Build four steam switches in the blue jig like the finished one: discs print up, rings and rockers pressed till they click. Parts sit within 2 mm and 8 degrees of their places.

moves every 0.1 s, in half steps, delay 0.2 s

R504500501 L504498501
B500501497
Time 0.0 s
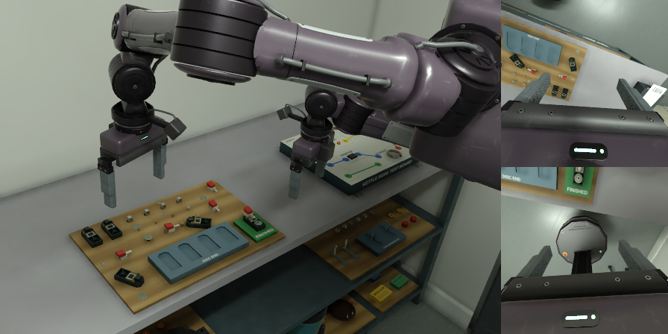C532 R551673512500600500557500582110e640640504 L465644455500600500443500418110e502549395

B501502489
R502498499 B501505477
B502507466
B503510456
L502498499 B504511447
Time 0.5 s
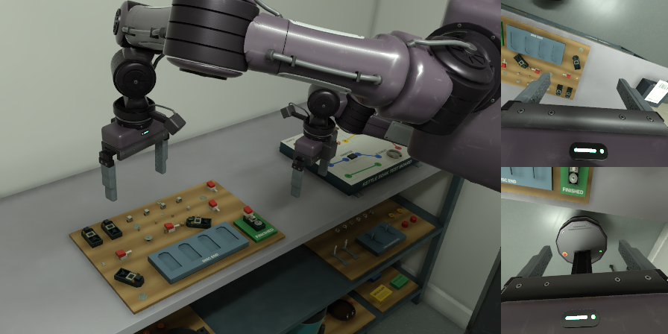C532 R554673515500600500562500579110e641640501 L465644463500600500438500421110e497549401

B504513440
B504514433
B505515428
B506516424
B506516423
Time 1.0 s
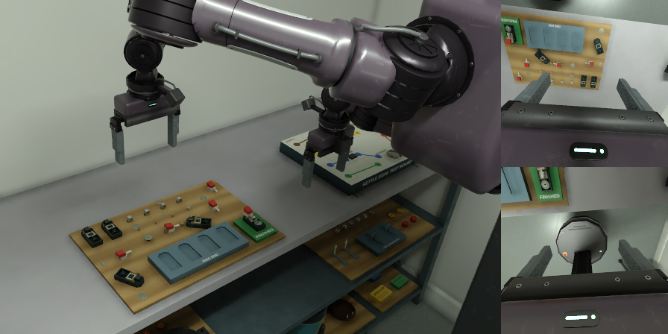C532 R566673524500600500579500562110e647640490 L466644495500600500421500438110e484549427

B505516422
B505516424
B505515427
B505514433
B504513439
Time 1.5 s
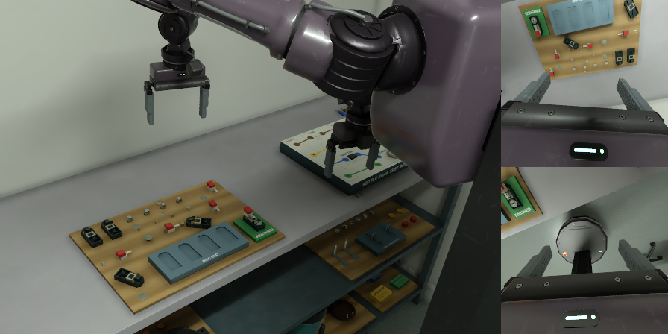C532 R582673532500600500593500536110e651640476 L479644533500600500407500464110e476549463

B503512446
B503510454
B502507465
B502505475
B501503486
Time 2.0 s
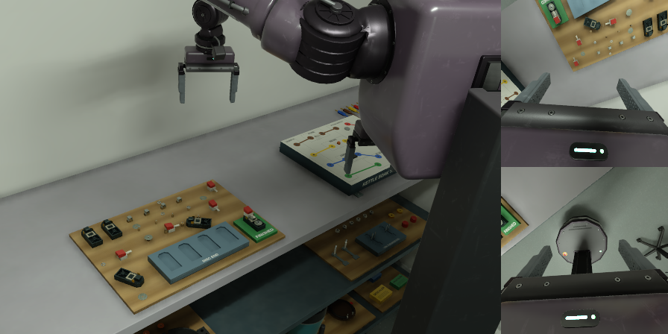C532 R594673534500600500598500518110e650640466 L492644555500600500402500482110e476549487

hold
hold
hold
hold
hold
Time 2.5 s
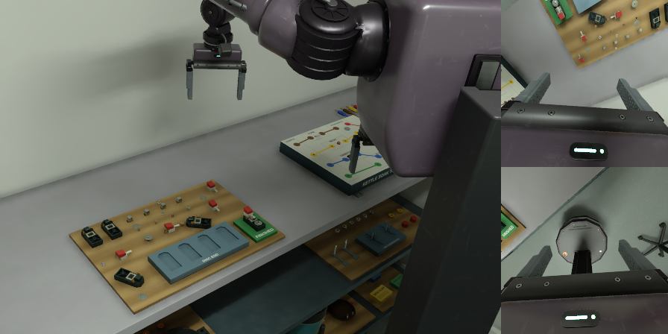C532 R596673534500600500599500515110e650640464 L495644557500600500401500485110e477549490

R502492499
R502482499
R501478498
R501480498
R503488497
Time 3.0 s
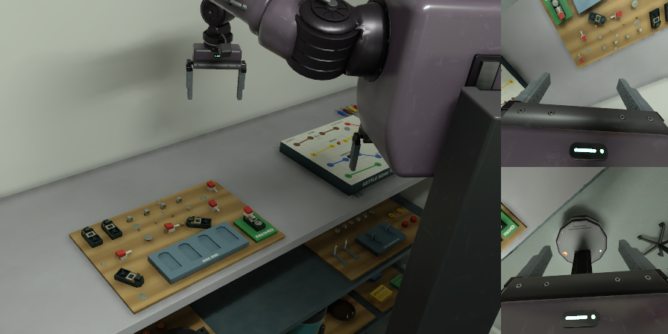C532 R596670534500600500599500515110e650640465 L495644557500600500401500485110e477549490

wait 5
R503498497
hold
hold
hold
L502502487500520500460
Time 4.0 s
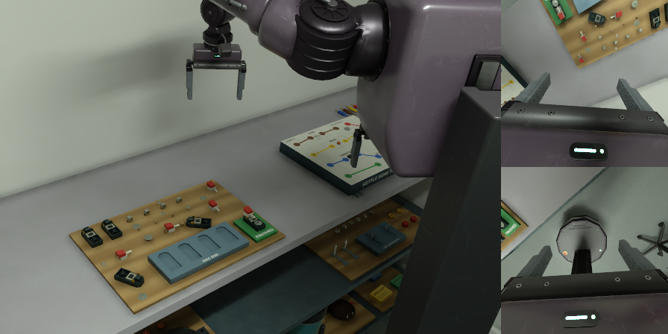C532 R596669534500600500599500515110e649640465 L495644557500600500401500485110e477549490

L501508475500546500460
L498510461500572500460
L498510453500590500500
L497510449500596500460
L497508449500598500464
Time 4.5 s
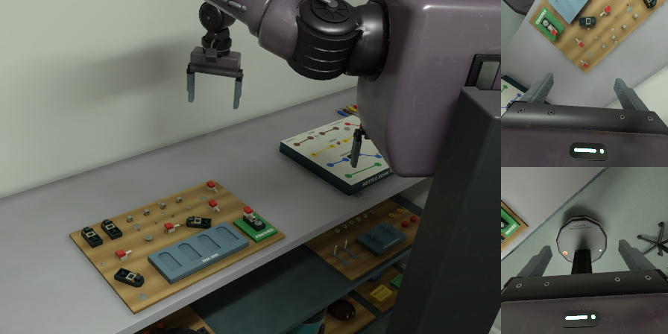C532 R596669534500600500599500515110e650640465 L494646550500600500406500534086e473549484

L499508450500600500500e478514461
L499508450500600500500e478524461
L497508449500598500500e482514462
L497506451500598500500e484508461
L499504450500600500500e486516462
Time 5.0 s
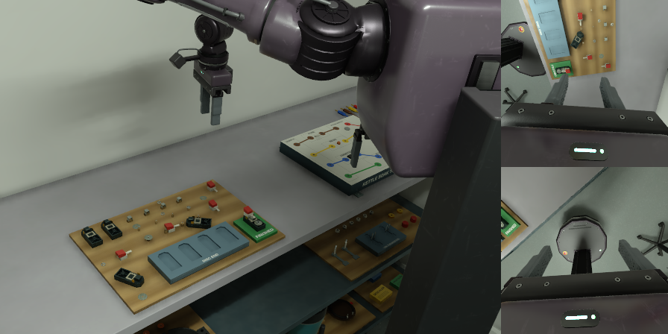C532 R596669534500600500599500515110e649640465 L493649535500600500482500598050e468552473

L499504448500600500500
L498504453500596500500
L497504455500588500500
L500504465500566500500
L502502479501542502500
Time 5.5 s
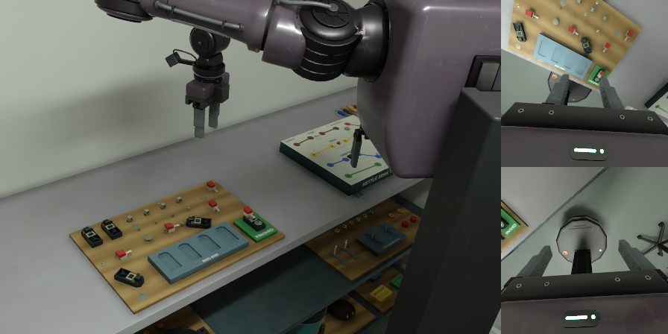C532 R596669534500600500599500515110e649640465 L492651524500600500559500581050e464557460

L501500489501524502500
L502500493500512500500
hold
hold
hold
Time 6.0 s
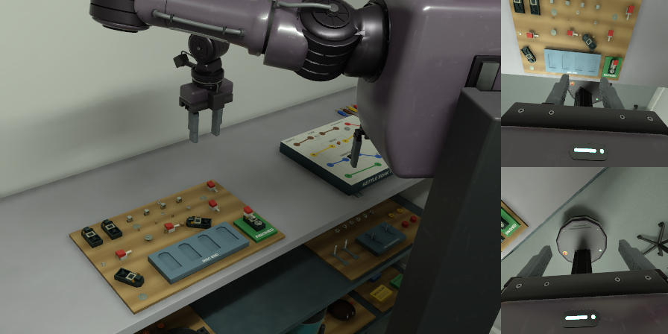C532 R596669534500600500599500515110e649640465 L491651521500600500575500566050e463558457

hold
hold
L503496497
L505496496
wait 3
R504502499 L501500498e501508504
R504510499 L501508498e501514504
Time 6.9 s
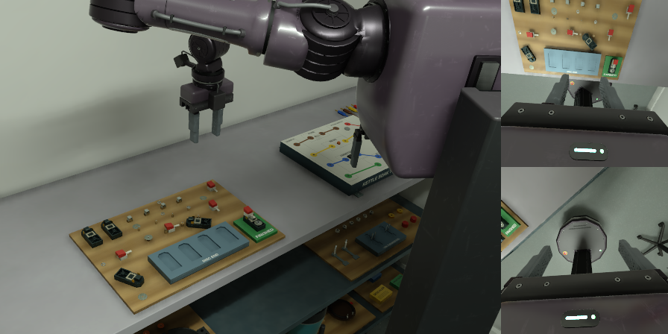C532 R596669534500600500599500515110e649640465 L492651520500600500575500566050e463558457

R501520498e499520502 L501520498e501524504
R501532498e497530503 L504532499e501534504
R502542499e499538502 L504542499e501540504
R502550499e500540500 L502548499e500542506
R501546498e498540501 L502544499e502538506
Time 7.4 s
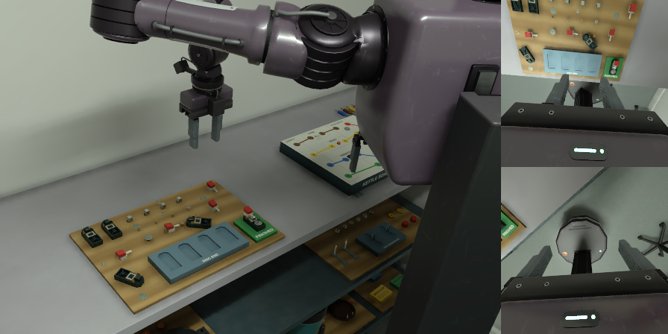C532 R596675534500600500599500515110e649647465 L492657520500600500575500566050e463566457

R503542497e498540501 L503540497e501538504
R503536497e499540502 L503536497e501540502
R503538497e499540502 L501536498e501540502
R502540499e497540503 L501538498e501540504
R502538499e497540503 L501538498e501538504
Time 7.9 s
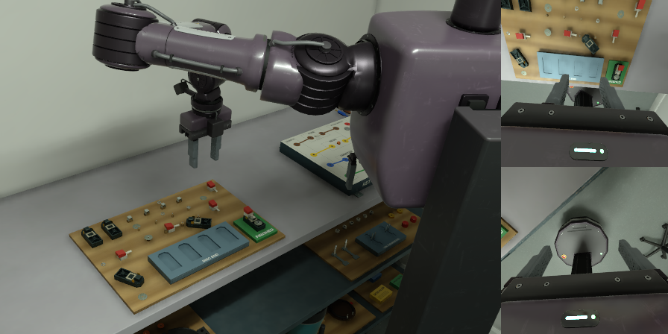C532 R596687534500600500599500515110e650658465 L492669520500600500575500566050e463577457

R502538499e497540503 L502538499e501538504
R501538498e499540502 L504538499e501540504
R503536497e499540502 L503536497e501538502
R504538499e499540502 L503538497e501538502
R502540499e497540503 L502538499e501540504
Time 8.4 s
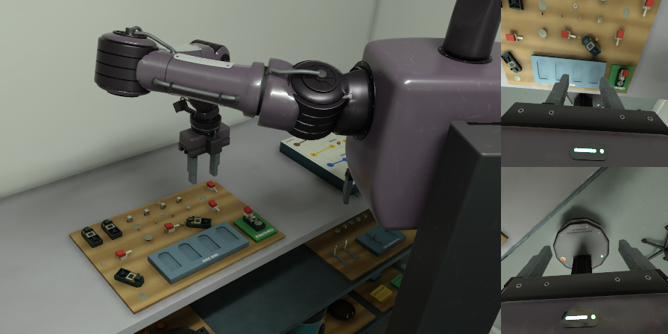C532 R596698534500600500599500515110e650669465 L492681520500600500575500566050e463588457

R501540498e497540503 L501538498e501540504
R501536498e497540503 L501536498e501540502
R502538499e499540502 L504536499e501540502
R502536499e497540503 L504536499e501538504
R504530499e497540505 L501530498e501536502
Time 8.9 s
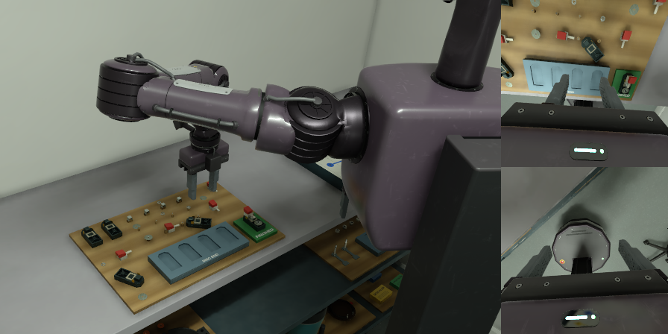C532 R596709534500600500599500515110e650680465 L492691520500600500575500566050e463599457

R501520498e495534506 L501518498e500530500
R501508498
hold
hold
hold
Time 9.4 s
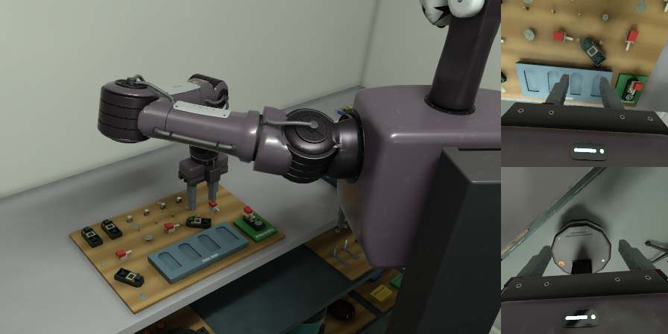C532 R596715534500600500599500515110e649686465 L492697520500600500575500566050e463605457

L502500499
L502500499500498500488
L503508503500486500500
L505518509500468500500
L505532517500448500500
L505542524500434500500e505510536
